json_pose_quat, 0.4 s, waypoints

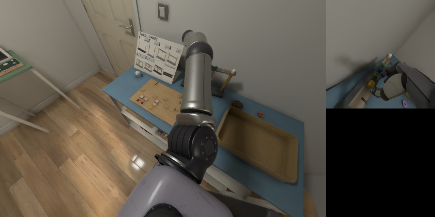R 252 -741 1040, 3 -31 -95, -97 -24 5, 12, tips 13 22 104, 13 57 105, 6 36 62, -8 34 55. Base. Head -55 58. Camera 90 -60 1490, 30 -43 -85, -82 -57 0
{"arm": {"position": [0.252, -0.741, 1.040], "rotation": [0.117, 0.780, -0.605, 0.108], "gripper": 0.012, "thumb": [0.013, 0.022, 0.104], "index": [0.013, 0.057, 0.105], "middle": [0.006, 0.036, 0.062], "ring": [-0.008, 0.034, 0.055]}, "base": [0.000, 0.000, 0.000], "head": [-0.961, 1.011]}

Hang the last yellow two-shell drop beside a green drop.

{"arm": {"position": [0.232, -0.658, 1.042], "rotation": [0.184, 0.757, -0.597, 0.193], "thumb": [0.013, 0.020, 0.104], "index": [0.013, 0.058, 0.105]}}
